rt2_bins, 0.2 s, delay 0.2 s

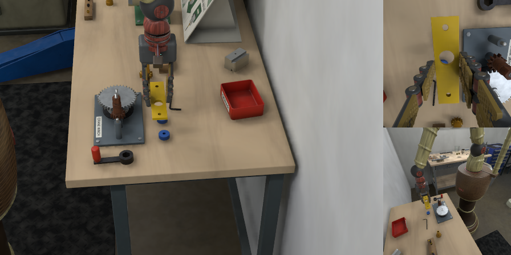R 584 -72 131, -1 1 -100, -94 35 2, 39. Camera 69 -1293 1181, 34 67 -66, 90 -44 1

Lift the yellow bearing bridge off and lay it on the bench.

0 147 111 106 128 128 128 198
